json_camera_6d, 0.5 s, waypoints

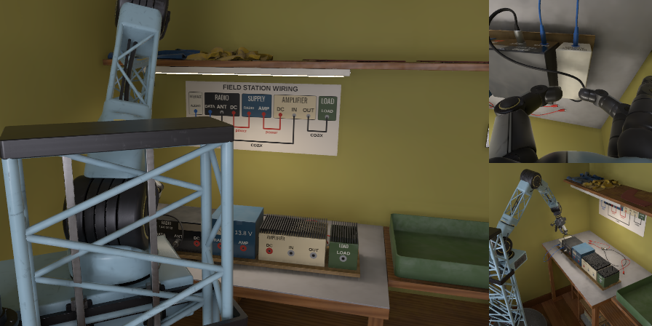R -341 135 1487, 16 92 37, -96 6 26, 26, tips 0 -26 158, 30 125 157, 0 24 160, -30 125 157. Base. Camera 636, 1 -97 -24
{"arm": {"position": [-0.341, 0.135, 1.487], "rotation": [-0.215, 0.395, -0.893, -0.963, 0.064, 0.260], "gripper": 0.026, "thumb": [0.000, -0.026, 0.158], "index": [0.030, 0.125, 0.157], "middle": [0.000, 0.024, 0.160], "ring": [-0.030, 0.125, 0.157]}, "base": [0.000, 0.000, 0.000]}

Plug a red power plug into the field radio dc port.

{"arm": {"position": [-0.328, 0.124, 1.515], "rotation": [-0.631, 0.351, -0.692, -0.750, -0.047, 0.660], "gripper": 0.059, "thumb": [0.000, -0.043, 0.167], "index": [0.030, 0.125, 0.157], "middle": [0.000, 0.041, 0.169], "ring": [-0.030, 0.125, 0.157]}, "base": [0.000, 0.000, 0.000]}
